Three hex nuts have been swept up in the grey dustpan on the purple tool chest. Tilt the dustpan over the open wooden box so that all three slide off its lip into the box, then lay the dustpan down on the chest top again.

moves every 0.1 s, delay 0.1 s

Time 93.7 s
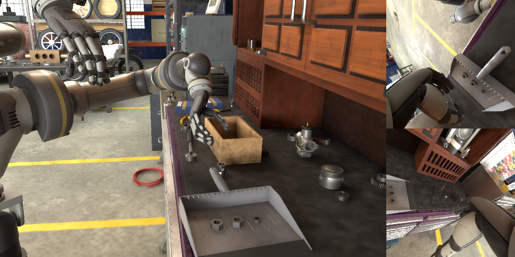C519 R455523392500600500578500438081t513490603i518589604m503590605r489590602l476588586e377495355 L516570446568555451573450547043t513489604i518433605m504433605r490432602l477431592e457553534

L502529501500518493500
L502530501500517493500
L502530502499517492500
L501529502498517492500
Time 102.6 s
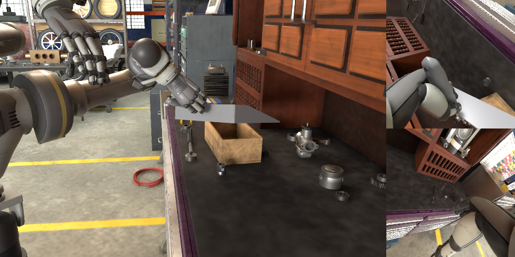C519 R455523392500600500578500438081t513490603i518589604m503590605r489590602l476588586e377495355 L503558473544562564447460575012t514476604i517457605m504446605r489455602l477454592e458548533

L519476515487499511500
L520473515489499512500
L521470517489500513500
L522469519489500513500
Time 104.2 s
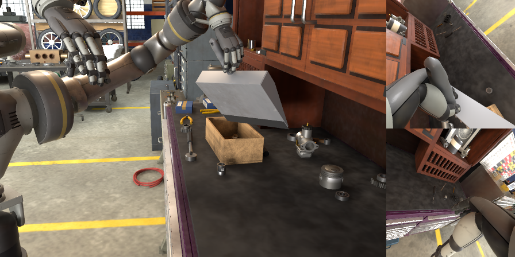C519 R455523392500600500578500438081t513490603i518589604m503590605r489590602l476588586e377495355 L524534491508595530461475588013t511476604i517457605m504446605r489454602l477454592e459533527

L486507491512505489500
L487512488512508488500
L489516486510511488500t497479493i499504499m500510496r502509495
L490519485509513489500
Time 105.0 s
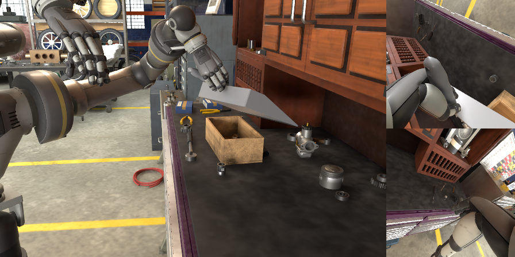C519 R455523392500600500578500438081t513490603i518589604m503590605r489590602l476588586e377495355 L516548479550574546478460589012t512476604i517456605m503446605r491453601l477454592e457548533

L496522483506516491500t497479492i499507497r500506497
L497522483505516491500
L498521483504517491500
L499519484503518492500
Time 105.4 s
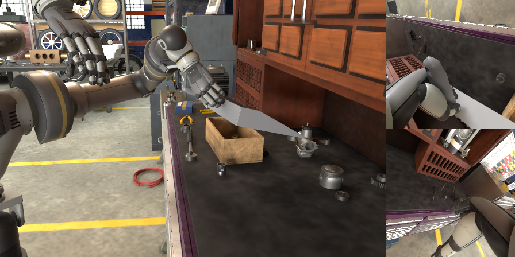C519 R455523392500600500578500438081t513490603i518589604m503590605r489590602l476588586e377495355 L515556473566564538492455589012t512476604i517457605m503446605r490453601l477454592e457554534

L499517486503518493500
L500516487502518493500
L500515488502518493500
L501513488501519494500e493514505
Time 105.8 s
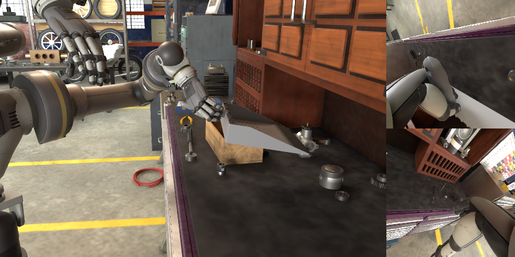C519 R455523392500600500578500438081t513490603i518589604m503590605r489590602l476588586e377495355 L516563466580556521511452587012t512476604i517457605m503446605r490453601l477454592e455562536

L501511489500519495500e494512503
L501510490500518495500
L502510490500518495500
L502509490500519496500t498480493i500506498
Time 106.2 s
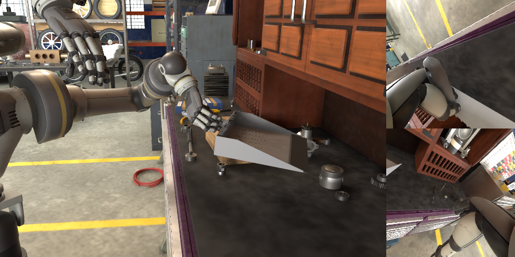C519 R455523392500600500578500438081t513490603i518589604m503590605r489590602l476588586e377495355 L517568461587550499531449581012t512476604i517457605m503446605r490453601l477454592e453568537

L502508491500519496500
L503506491500519496500
L504506491500519497500
L504507490499520497500
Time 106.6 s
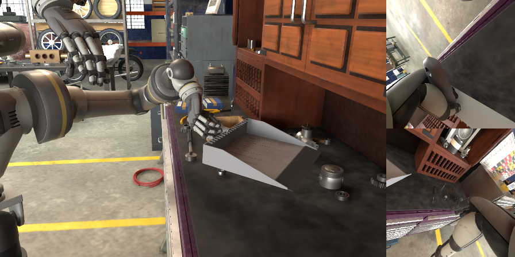C519 R455523392500600500578500438081t513490603i518589604m503590605r489590602l476588586e377495355 L518571456585547475550447569012t512476604i518456605m503446605r490453601l477454592e452571537

L504509490499520497500
L505511490500519498500
L506514490500519499500
L507520488500520499500
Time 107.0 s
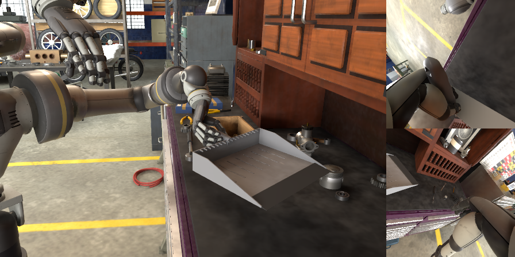C519 R455523392500600500578500438081t513490603i518589604m503590605r489590602l476588586e377495355 L520576451575545452566446552012t512476604i518456605m503446605r490453601l477454592e454568536

L508527488499519499500
L509537488499516499500t499480492i499507497m501510495r501505498
L511546489499512499500e514465488
L509547493500507499500e513474486
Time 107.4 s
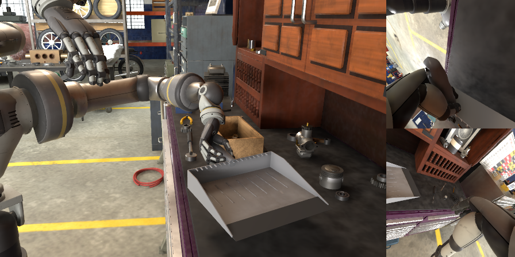C519 R455523392500600500578500438081t513490603i518589604m503590605r489590602l476588586e377495355 L523589445561545434577446534012t513476604i517456605m504446605r490453601l477454592e457558534

L504542496
L501531499
L500521500
L499510500
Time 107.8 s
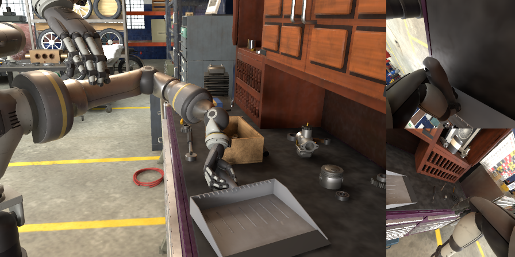C519 R455523392500600500578500438081t513490603i518589604m503590605r489590602l476588586e377495355 L525605444558545432578445531012t513476603i517457605m504446604r490453601l477454592e462550529

L499503500
hold
Li500505498m500510496r500504498
L500500500t498484495i500504498m500508497r500503499
Lt499495499i500501500m500503499r500501500
Lt500501500i499500500m501500500r500499500
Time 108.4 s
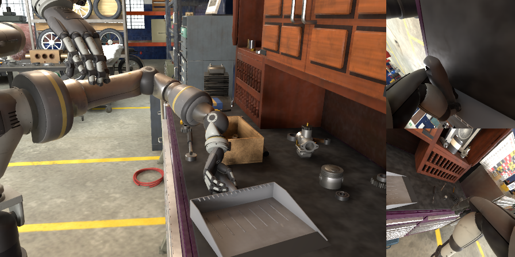C519 R455523392500600500578500438081t513490603i518589604m503590605r489590602l476588586e377495355 L525607444558544432578446531012t513476603i518457605m503446604r490453601l477454592e462550528

Li500499500m501499500l500499500
Lt500501500r500499500l500498500
Li500499500m500499500r500498500
Lt499502500i500497500m500497500r500496500l500496500
Lt499506500i500490500m500492500r500491501l501494500
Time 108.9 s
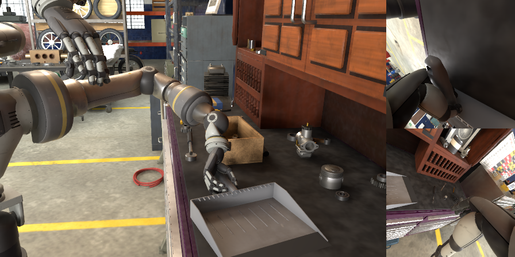C519 R455523392500600500578500438081t513490603i518589604m503590605r489590602l476588586e377495355 L525607444558544432578445531017t514478604i517454605m504444605r490452601l477452592e462550528

Lt499508500i500484499m500491500r500490501l500489500
Lt499505501i500485500m499495501r500490501l500491500
Lt500501501i500492501m499499501l500492500
Li500498501m500502501l500494500
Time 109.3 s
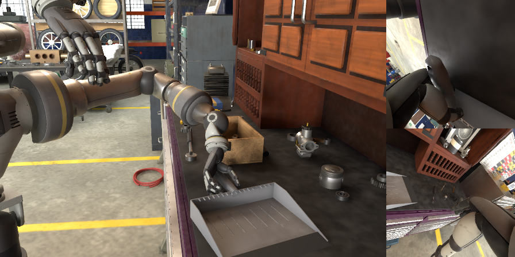C519 R455523392500600500578500438081t513490603i518589604m503590605r489590602l476588586e377495355 L525607443558544432578445531035t513485604i517439605m504435605r490440602l477441592e462550528

L499498500t500501500i500498500m500499500r499496500l499493500
L495487498t500504500i500495500m500496500r499493500l499492500
L490473495t500508500i500491500m500492500r500491500l500491500
L490458496t500508500i500492500r500492500l501495500
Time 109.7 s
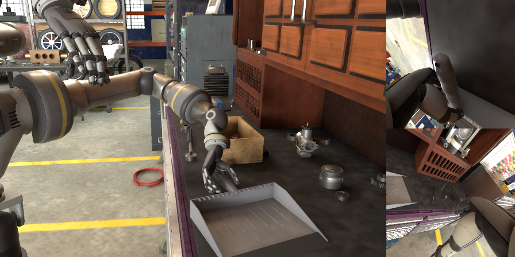C519 R455523392500600500578500438081t513490603i518589604m503590605r489590602l476588586e377495355 L524603443558544432578445531039t513486605i518435605m503434606r489434602l477432592e462551529

L490449497t500505500l500497500
L485448498l500498500
L477454497
L474468497
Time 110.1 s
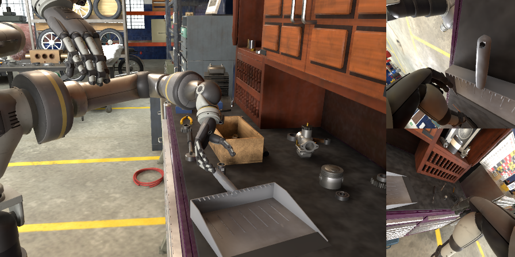C519 R455523392500600500578500438081t513490603i518589604m503590605r489590602l476588586e377495355 L518583442558544432578445531051t513493605i518428605m503429606r489428602l477427592e458555533

L477482498
L487493499e497506504
Le499499500
L499501499
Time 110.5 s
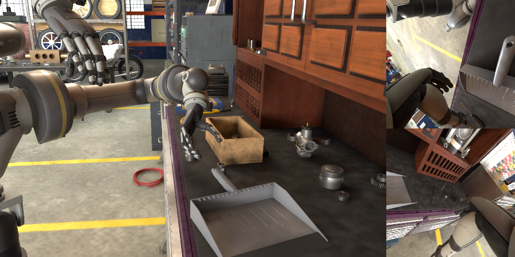C519 R455523392500600500578500438081t513490603i518589604m503590605r489590602l476588586e377495355 L510576441559544432578445531052t513493605i518428605m503429606r489428602l477426592e456561535

hold
hold
hold
hold
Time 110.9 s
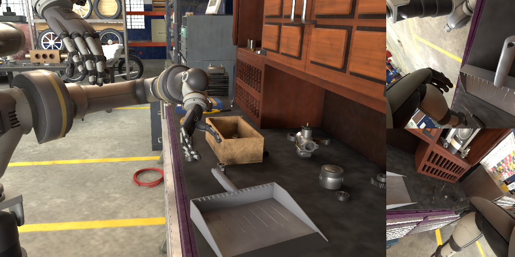C519 R455523392500600500578500438081t513490603i518589604m503590605r489590602l476588586e377495355 L510576441558544432578445531052t513493605i518428605m503429606r489428602l477426592e456561535

hold
hold
hold
hold
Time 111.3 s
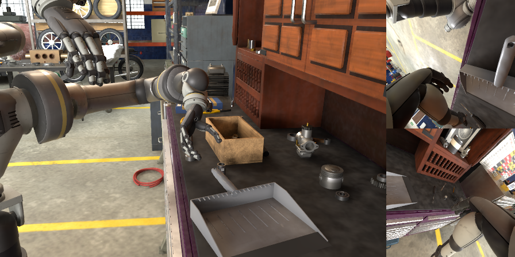C519 R455523392500600500578500438081t513490603i518589604m503590605r489590602l476588586e377495355 L510576441558544432578445531052t513493605i518428605m503429606r489428602l477426592e456561535

done
